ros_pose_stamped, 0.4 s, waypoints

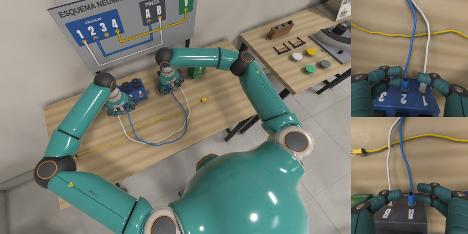R 563 -67 76, 0 -11 -99, 12 99 -11, 27, tips 0 -22 130, 12 21 131, -12 21 131. L 564 193 82, 3 -1 -100, 0 100 -1, 26, tips 0 22 129, 12 -21 130, -12 -21 131. Base. Camera 142 151 768, 36 -21 -91, -50 -87 0
right_pose: {position: {x: 0.5627, y: -0.0674, z: 0.0764}, orientation: {x: 0.060, y: 0.997, z: -0.057, w: 0.005}}
right_gripper: {position: 0.0266}
right_thumb: {thumb_x: 0.0000, thumb_y: -0.0223, thumb_z: 0.1296}
right_index: {index_x: 0.0115, index_y: 0.0213, index_z: 0.1305}
right_middle: {middle_x: -0.0115, middle_y: 0.0213, middle_z: 0.1307}
left_pose: {position: {x: 0.5640, y: 0.1931, z: 0.0822}, orientation: {x: 0.001, y: 1.000, z: -0.004, w: 0.017}}
left_gripper: {position: 0.0259}
left_thumb: {thumb_x: 0.0000, thumb_y: 0.0221, thumb_z: 0.1294}
left_index: {index_x: 0.0115, index_y: -0.0208, index_z: 0.1303}
left_middle: {middle_x: -0.0115, middle_y: -0.0209, middle_z: 0.1306}
base: {forward: 0.0000, left: 0.0000, turn_left: 0.000}

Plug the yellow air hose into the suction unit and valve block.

right_pose: {position: {x: 0.5138, y: -0.0983, z: 0.0789}, orientation: {x: 0.288, y: 0.957, z: -0.041, w: 0.005}}
right_gripper: {position: 0.0261}
right_thumb: {thumb_x: 0.0000, thumb_y: -0.0226, thumb_z: 0.1296}
right_index: {index_x: 0.0115, index_y: 0.0212, index_z: 0.1304}
right_middle: {middle_x: -0.0115, middle_y: 0.0212, middle_z: 0.1310}
left_pose: {position: {x: 0.5341, y: 0.2910, z: 0.0786}, orientation: {x: -0.227, y: 0.974, z: -0.006, w: 0.011}}
left_gripper: {position: 0.0261}
left_thumb: {thumb_x: 0.0000, thumb_y: 0.0223, thumb_z: 0.1295}
left_index: {index_x: 0.0115, index_y: -0.0214, index_z: 0.1302}
left_middle: {middle_x: -0.0115, middle_y: -0.0207, middle_z: 0.1304}
base: {forward: 0.0001, left: 0.0000, turn_left: 0.000}
